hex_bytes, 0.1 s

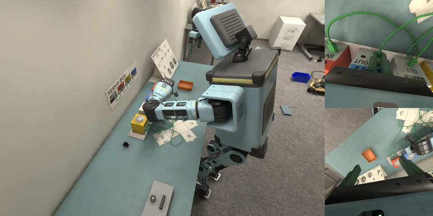R 217 476 1079, 0 100 0, -62 0 -79, 110. L -12 851 939, -25 96 8, -32 -1 -95, 14. Base. Camera 914, 0 69 73, 100 0 0

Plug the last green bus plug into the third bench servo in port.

800800800800800800000800800800800800800BA57FC7FF800
